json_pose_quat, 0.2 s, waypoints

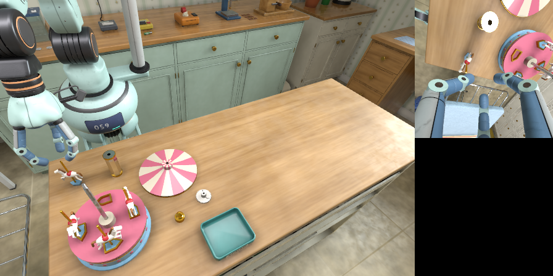R 405 -93 155, 21 -7 -98, 97 -11 22, 40, tips 0 -27 147, 24 14 147, -24 14 147. Base. Camera 842 59 548, -62 33 -71, 45 89 3
{"arm": {"position": [0.405, -0.093, 0.155], "rotation": [0.095, 0.741, 0.662, 0.056], "gripper": 0.040, "thumb": [0.000, -0.027, 0.147], "index": [0.024, 0.014, 0.147], "middle": [-0.024, 0.014, 0.147]}, "base": [0.000, 0.000, 0.000]}

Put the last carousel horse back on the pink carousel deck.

{"arm": {"position": [0.389, -0.101, 0.144], "rotation": [0.084, 0.791, 0.604, 0.051], "middle": [-0.025, 0.014, 0.147]}}
